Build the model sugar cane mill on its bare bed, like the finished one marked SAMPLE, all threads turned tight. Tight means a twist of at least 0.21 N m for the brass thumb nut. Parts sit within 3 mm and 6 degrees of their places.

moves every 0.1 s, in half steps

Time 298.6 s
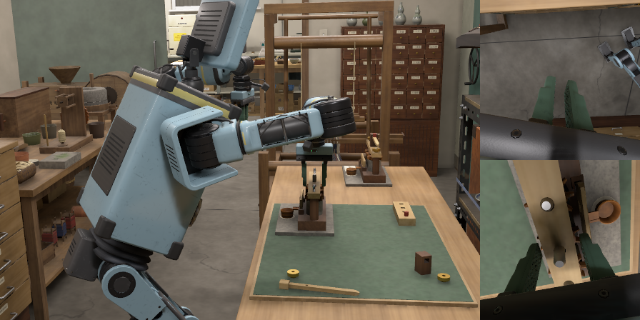C514 R550638712500600500401500515048e553571635 L498607807500600499458499409014e426565832

R501450498e493468496
R505428491
R510426477500498500500
R527452450500492500500
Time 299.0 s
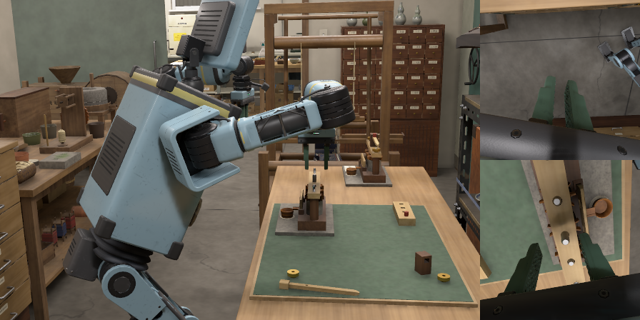C514 R552623709500600501401500513048e551563632 L498606807500600499458500409014e426565832

R542494420499488502500
R551516407500488500500
R551524404500488500500e488518416
R550528406499488502500
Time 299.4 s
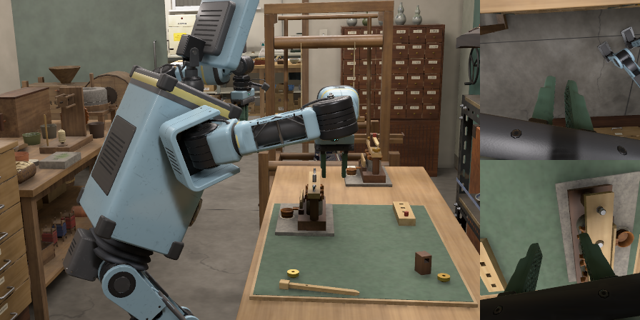C514 R563626688500600501400500504048e550567614 L498606807500600499458500409014e426565832

R550526408500488500500
R550528408500488500500
R551526407500490500503
R550526406500490500500e473518440
